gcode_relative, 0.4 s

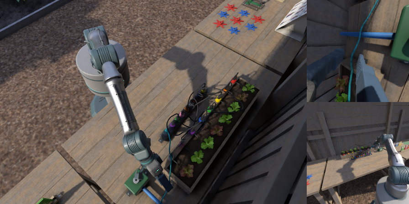R 876 -262 92, 64 1 -77, -76 9 -64, 38. Base. Camera 944 -373 987, -38 34 -86, 68 73 -1

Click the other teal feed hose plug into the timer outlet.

G91 G1 X12.0 Y-0.3 Z-14.1
